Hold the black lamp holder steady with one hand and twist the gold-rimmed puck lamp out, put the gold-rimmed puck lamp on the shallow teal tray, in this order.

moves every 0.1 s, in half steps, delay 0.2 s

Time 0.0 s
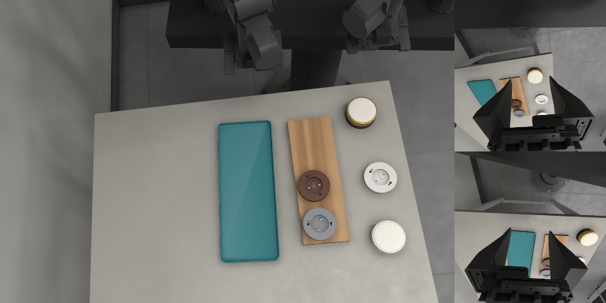C569 R494741401501600500600499493075 L557731402500600499600500492075

hold
R505506496497496500500 L500504497501496502500
R513514490494492495500 L503508490504490502500
R523524485488484491500 L504518482508482504500
R533534477481478489500 L506526472514474505500
R545538473477472487500 L507534467518466507500
R551540471473468485500 L509540463519462508500
R555540473472466484500 L510540464519460508500
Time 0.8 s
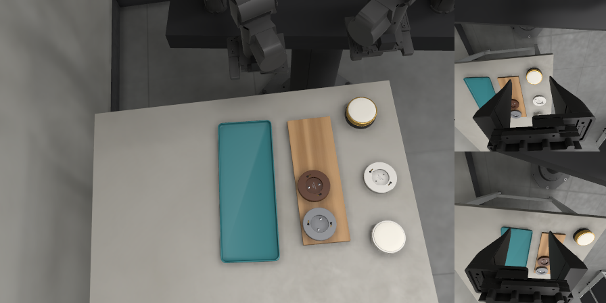C569 R497744398505600494600495500075 L558733399498600503600502501075

R556540475471466485500 L512536463519458508500
R557538476471466485500 L514534462519458508500
R559534478471464485500 L515534461519458511500
R561530481471464485500 L518538461519458511500
R561526484471464485500 L521540461519458511500
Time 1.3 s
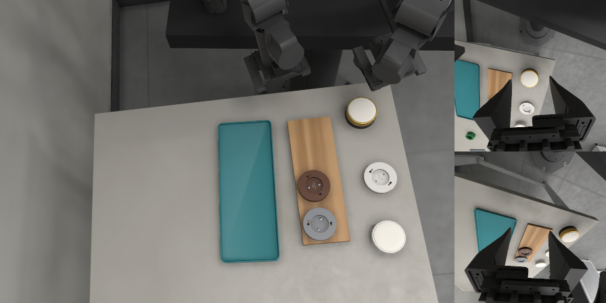C569 R508753392519595477596487525075 L560741392489598514595506530075

R562522485471466485500 L521540461520458510500
R563520487468466484500 L521540461519458511500
R565518490468466484500 L521540461519458511500
R565516496468466484500 L524540462519458511500
R564512498468466484500 L525542463520458513500
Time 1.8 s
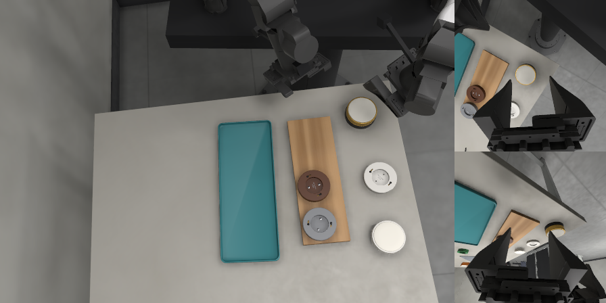C569 R521759388536586464585486551075 L564749383476595522581507559075

R564512501468466484500 L526544465520458513500
R565512503469468486500 L526546468518458514500
R565514503470470488500 L524548472517460512500
R561518504473474488500 L517548479516466511500
R554522501478478491500 L510548487513472510500
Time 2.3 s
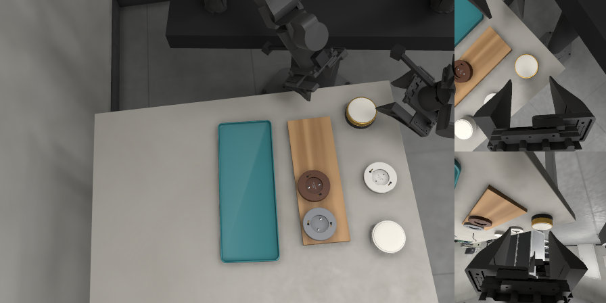C569 R534762387555571456568492573075 L569757375461589524558504581075

R543522500485484494500 L502542493510480507500
R530520497 L497532500
R517516499 L496520501
R508512501500496500500
hold
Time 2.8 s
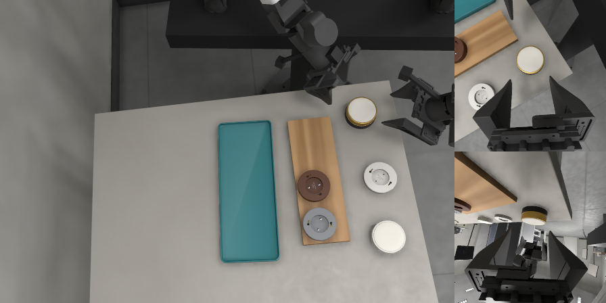C569 R545765386565560454558500582075 L571766372451584523542500591075

hold
R508504501 L498508504
R521516494502500493500 L495530509501498502500
R536528485507500487500 L491554512
R550536479509500485500 L484568515
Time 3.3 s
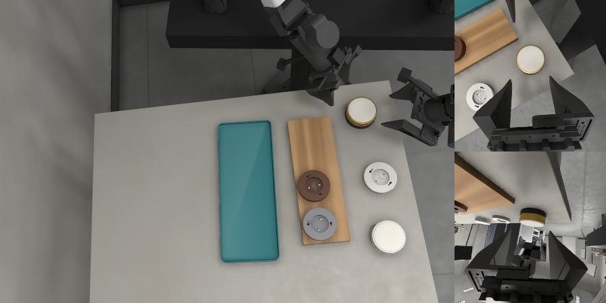C569 R546767386566560455557500582075 L570767372451584522542500591075

R555538480506498488500 L477568515
R543532477 L475556514
R531526481 L479544511
R521516489 L485528509
R515510493 L490518507
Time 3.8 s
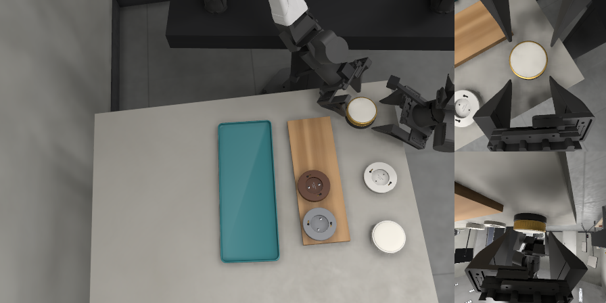C569 R555774382570557457557492582075 L567780375450584522541501591075

hold
L495506504501500502500
hold
hold
R512502496501498502500 L492504506500500500500
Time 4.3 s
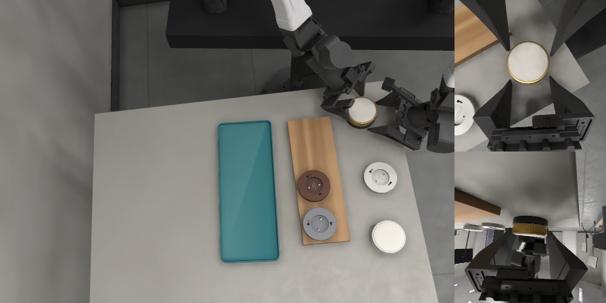C569 R557776381570557457556492582075 L565782376450584521541501591075

R517504492502498503500 L483504508
R519504488 L482506509
R517504489503500500500 L483506508
L488504504
L494504505
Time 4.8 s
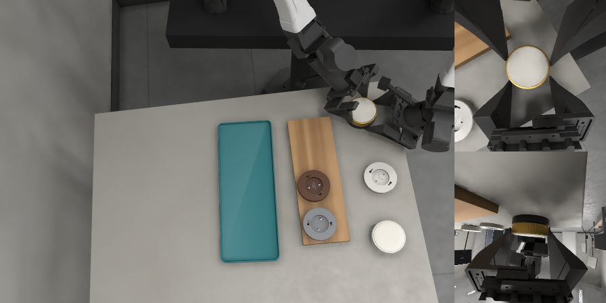C569 R559776379570558458556492582075 L563783377450584522541501591075

L496502505500500500500
R503502500501500502492
hold
hold
hold
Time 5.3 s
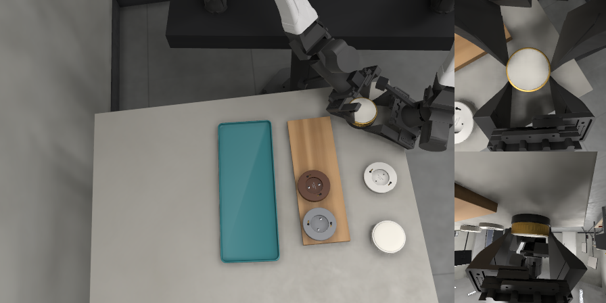C569 R559776379570558458556492582073 L562783376450584520541502591075

R506502501499500498500 L496502508501500502495
R516488498495498494490 L488500514505502504500
R528474491491496489500 L479496526509506508500
R539462488488494484500 L472490532511506511495
R547452486484492479500 L462484536515508516500
R556442485481492475500 L456478544517508519500
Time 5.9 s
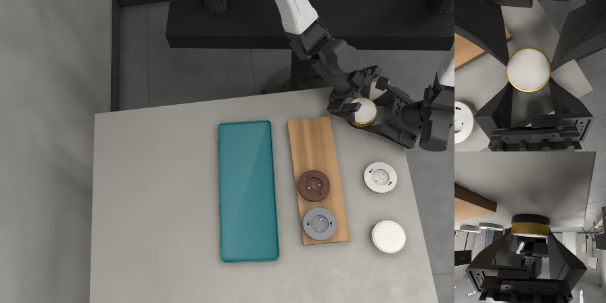C569 R560776379570558458556492582073 L562783377450584521541502591072

R564434481478490471500 L449472549518508524500
R567432482 L449472549
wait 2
R563434477476480473500
R561436474475472474500
R559436472471460475500
R558438468469454476500 L451472551518510524500
R556440465467450477500
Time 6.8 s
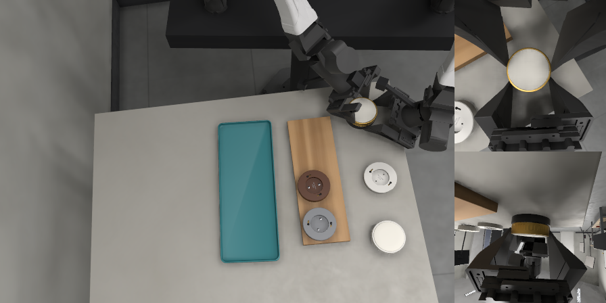C569 R560776379572558461553492585073 L562783377449584521541502591072

R556442462466450478500
R556444457465454477500
R556446457465460477500
R557446456465472477500
hold
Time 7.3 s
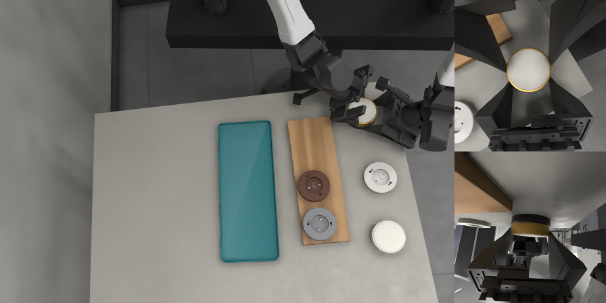C569 R559776378580557481527493596073 L562783377449584521541501591072

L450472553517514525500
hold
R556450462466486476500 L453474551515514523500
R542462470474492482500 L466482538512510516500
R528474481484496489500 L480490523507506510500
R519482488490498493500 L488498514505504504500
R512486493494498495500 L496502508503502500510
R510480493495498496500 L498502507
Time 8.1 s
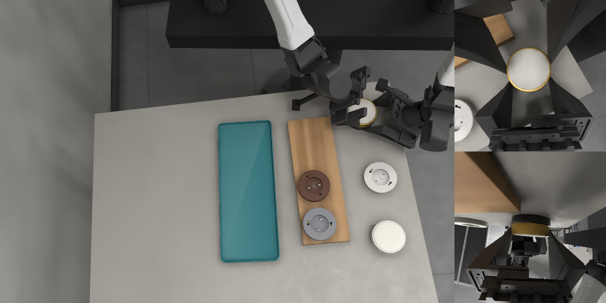C569 R559776378581557487522492597073 L562783376449584521538500592071

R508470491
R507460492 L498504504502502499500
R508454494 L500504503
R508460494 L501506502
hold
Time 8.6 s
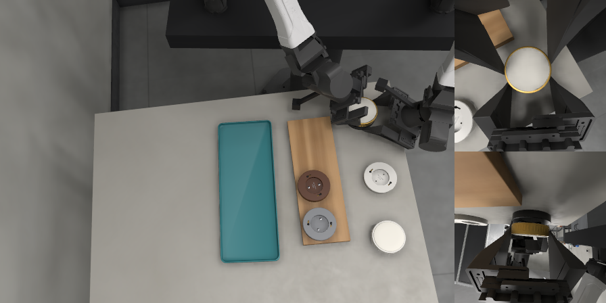C569 R558773377581557487522492597073 L562783376450584521538500592075

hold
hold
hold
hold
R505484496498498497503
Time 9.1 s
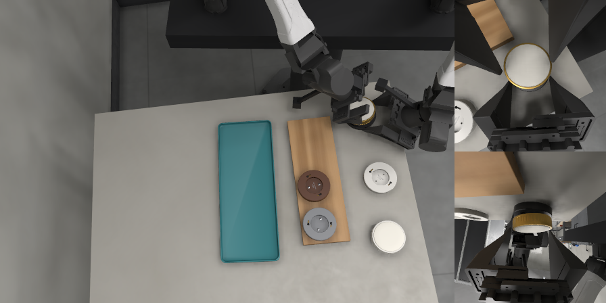C569 R559771377581557486521493597065 L562783376450584521539500592075

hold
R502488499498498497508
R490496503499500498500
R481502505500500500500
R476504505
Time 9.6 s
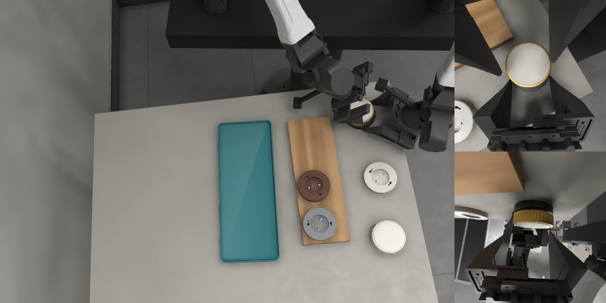C569 R559770377582556487521493598074 L562783376450584521539500592075

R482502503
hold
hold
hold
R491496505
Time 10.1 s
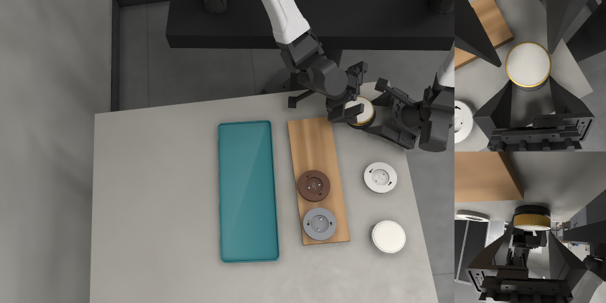C569 R556771378581557487521492597074 L562783376450584521539500592075

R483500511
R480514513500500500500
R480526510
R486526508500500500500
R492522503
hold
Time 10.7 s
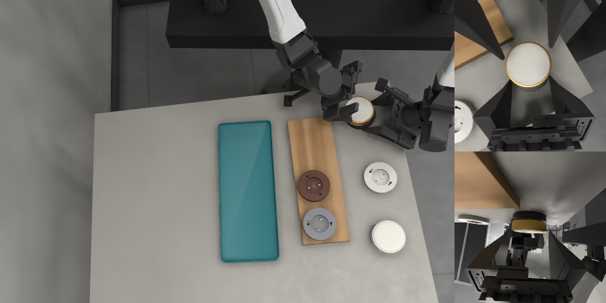C569 R553774380581557487521492597074 L562783376450584521539500592075

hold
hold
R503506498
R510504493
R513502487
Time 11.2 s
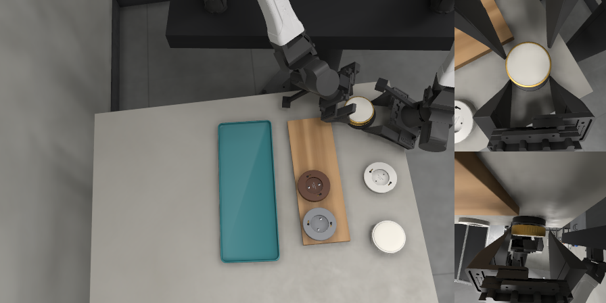C569 R552775380581557486521493597074 L562783376450584521539500592075

R516500488
R514500492
R510502497
hold
hold
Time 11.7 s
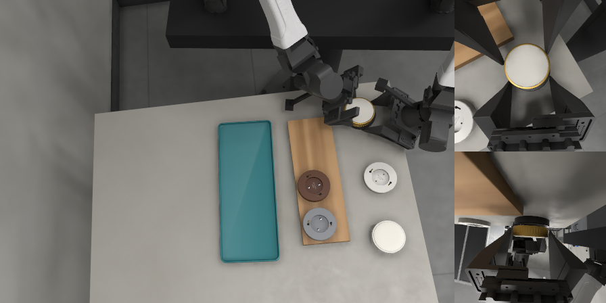C569 R555776378581557487521492597074 L562783376450584521539500592075

R503502500500502500500
hold
hold
R500504500
R500504500500500500492
hold
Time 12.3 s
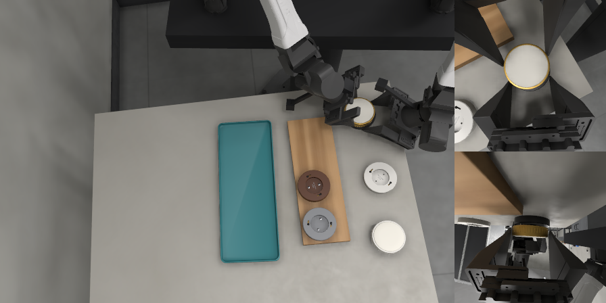C569 R555776378581556486522492597074 L562783376450584521539500592075

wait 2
R502496499
R502484496497500500500
R503472498497498500490
R501460494
R505458496
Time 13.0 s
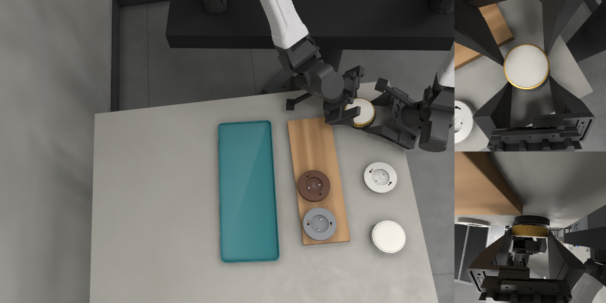C569 R555775378581557486522492597072 L562783376450584521539500592075

R508464494
hold
hold
hold
R492466496
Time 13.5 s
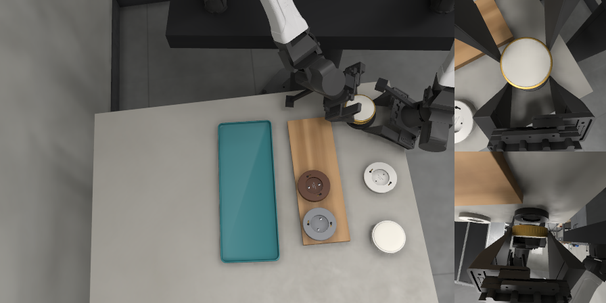C569 R554772378581557487522492597071 L562783376450584521539500592075

R473448498496500495500 L501504502
R445434494496506495500 L506498498
R419438487498514497500 L512490493500502500500
R397462478498524501500 L520480487
R384486471500532503500 L529468485496504498500
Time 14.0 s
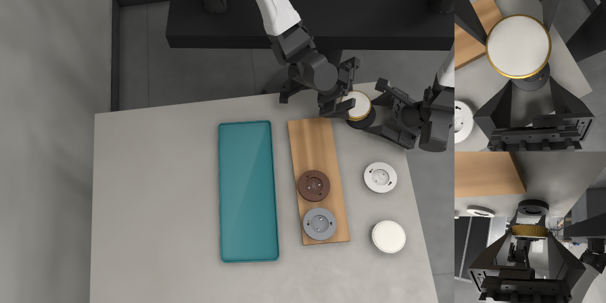C569 R548764378581556484524493597071 L563783376450584521539500592075

R376502464500538503500 L531450484495510496500
R373508459500542503500 L529434488491516495500
R372506452498542501500 L519424495490522493500
R370506449497542502500 L512420506488526491500
R367506448497544502500 L507424512488526491500
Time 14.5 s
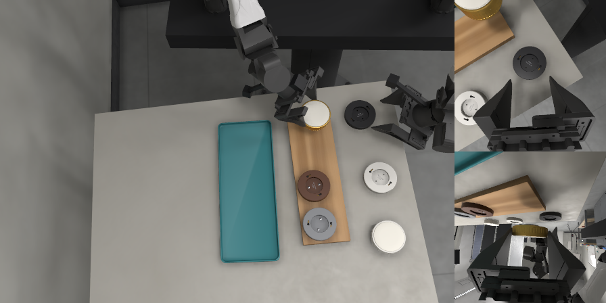C569 R523764371573559465548493588071 L568774374453585522545502589075

R365510452497544502500 L499430518490528493500
R375518455498542501500 L492442519492526493500
R386524459498538501500 L492452516492522493500
R412532467498530501500 L493462513494516495500
R435538474498522501500 L495470509493512498500
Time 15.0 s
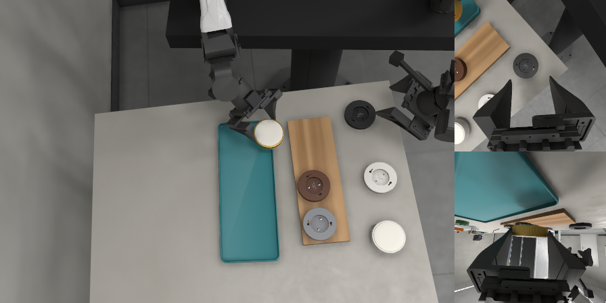C569 R495767362557561445572494569071 L568760377462589525561504579075

R461532485498514501500
R477522490 L498490501496504498500
R488510494497504500500
hold
L499494498
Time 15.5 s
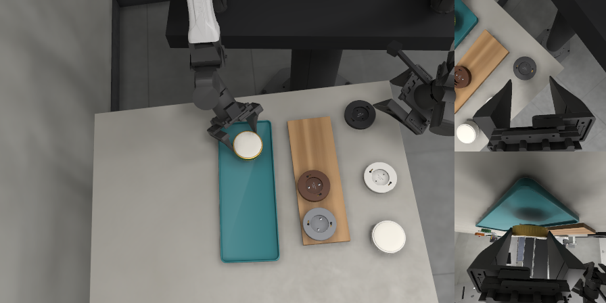C569 R484774358549561438580495559071 L568757378466591525566505575075

hold
R498502497499502498500
R498514501500502493500
R501526504500500490500
R502528506499500488500
R503522500
R500514497
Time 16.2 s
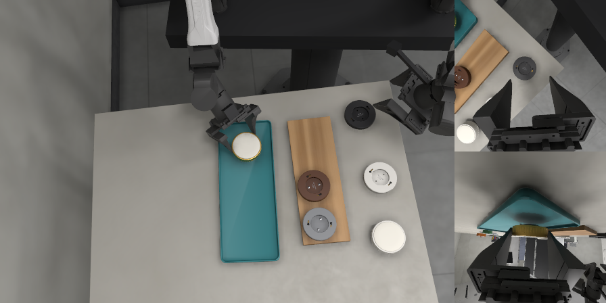C569 R484776358550560438581493558071 L567757378466591525566505575075

R500514500
R499514506503500498500
hold
hold
R500514507504500499510
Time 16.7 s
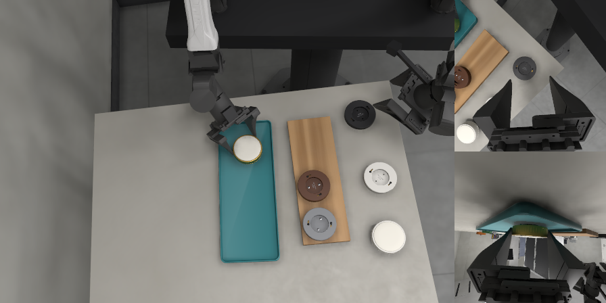C569 R484778358552557436580492559071 L567757378466591525566505575075

hold
R497510510
R495488509
R489466511500500500500
R477440523
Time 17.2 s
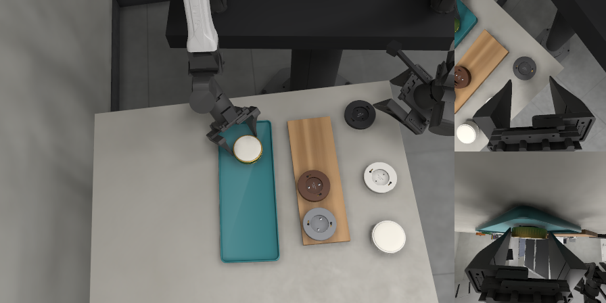C569 R484779358553557437580491559075 L567757378466591525566505575075

R468424534
R459420549
R455424557
R459438554
R470454546
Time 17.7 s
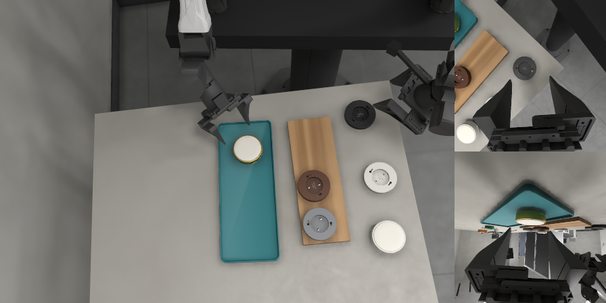C569 R479768363553557436580492559075 L567757378466591525566505575075

R483474533
hold
hold
hold
hold
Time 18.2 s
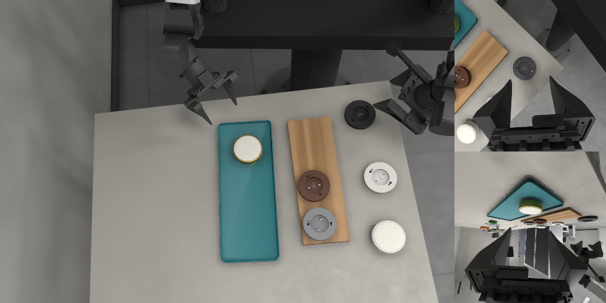C569 R473758371553557437580492559075 L567757378466591525566505575075

hold
hold
hold
hold
hold
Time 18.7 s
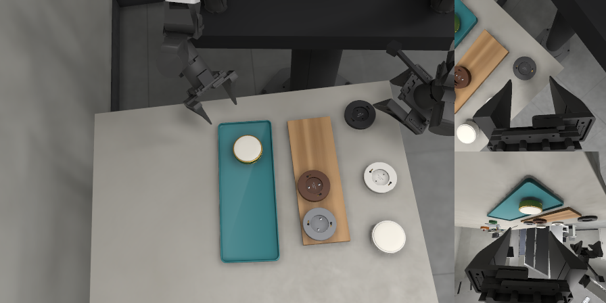C569 R473758371553557437580492559075 L567757378466591525566505575075

hold
hold
